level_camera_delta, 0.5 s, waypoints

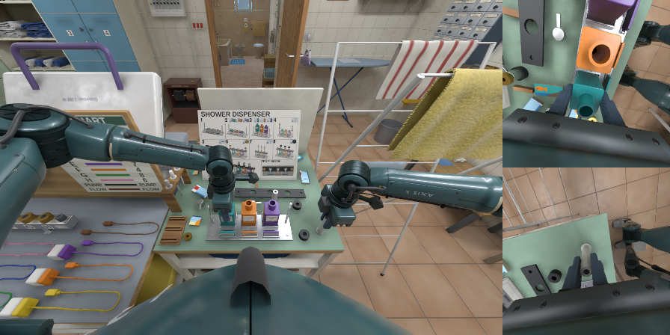R 238 492 268, 0 100 0, -1 0 -100, 17. L -77 472 298, 0 100 0, 0 0 -100, 49. Base. Head 0 44. Camera 565, 0 69 72, 100 0 0

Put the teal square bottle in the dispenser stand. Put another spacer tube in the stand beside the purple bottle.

R500495500500500500494 L500484501500500500506 B500500500
